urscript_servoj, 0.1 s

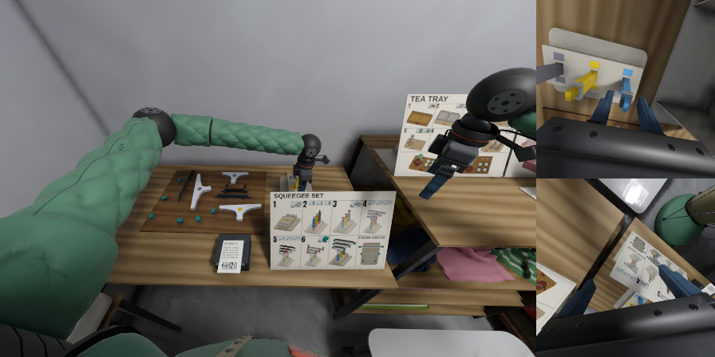R joints 105 79 -91 135 -79 97 2, 522 -375 383, 0 1 -100, -82 58 0, 110. L joints 87 21 -101 101 85 -79 -4, 711 -82 139, 0 0 -100, -100 -9 0, 41. Torso joints 698. Base. Camera 145 4 703, 73 8 -68, 11 -99 0
servoj([1.8307, 1.3710, -1.5889, 2.3484, -1.3731, 1.6956, 0.0323]) # right
rq_move(0) # right
servoj([1.5204, 0.3595, -1.7630, 1.7574, 1.4798, -1.3715, -0.0712]) # left
rq_move(159) # left
set_torso([0.698])
set_base([0.000, 0.000, 0.0000])

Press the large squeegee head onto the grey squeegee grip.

servoj([1.5265, 0.3604, -1.7604, 1.7638, 1.4771, -1.3763, -0.0569]) # left
set_base([0.000, 0.000, 0.0002])
